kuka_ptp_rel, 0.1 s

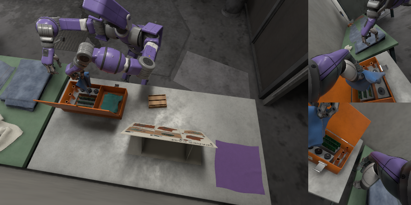R joints 129 71 -63 117 -97 86 -144, 504 -268 153, 0 0 -100, 99 17 0, 36, tips 15 21 124, 24 73 125, 6 72 125, -10 41 66. L joints 141 20 -70 83 100 -79 4, 535 -51 219, 0 0 -100, -44 90 0, 0, tips 14 -37 125, 23 -50 126, 6 -51 125, -10 -43 56. Torso joints 275. Base. Camera 878 532 955, -43 -17 -89, -38 92 1

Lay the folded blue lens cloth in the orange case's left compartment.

R: GRIP(36.1)
L: PTP_REL {A1 -0.64, A2 0.47, A3 -0.13, A4 0.82, A5 -0.38, A6 0.42, A7 0.10}
